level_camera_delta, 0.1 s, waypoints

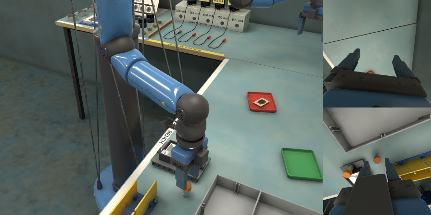R 69 640 595, 0 100 0, -63 0 -78, 45. L 620 508 1263, 5 100 0, 65 -4 -76, 94. Base. Camera 712, 0 57 82, 100 0 0

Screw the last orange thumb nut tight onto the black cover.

R499514500500501500500 L500500499500501500500 B500500500
